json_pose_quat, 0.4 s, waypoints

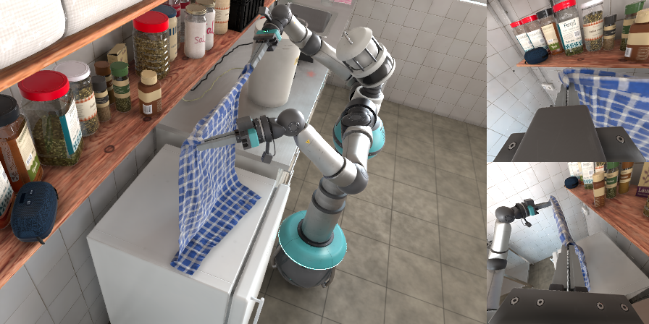R 406 250 1360, 9 90 -43, 88 -28 -39, 2. L 392 651 1326, 82 49 -29, 46 -87 -18, 3. Camera 116 1299 1926, 18 -72 -67, -93 -35 12
{"right": {"position": [0.406, 0.250, 1.360], "rotation": [0.436, -0.738, -0.413, -0.307], "gripper": 0.002}, "left": {"position": [0.392, 0.651, 1.326], "rotation": [0.211, -0.792, -0.140, -0.556], "gripper": 0.003}}

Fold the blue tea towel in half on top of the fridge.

{"right": {"position": [0.431, 0.248, 1.332], "rotation": [0.435, -0.739, -0.413, -0.308], "gripper": 0.000}, "left": {"position": [0.416, 0.652, 1.298], "rotation": [0.214, -0.795, -0.141, -0.550], "gripper": 0.000}}
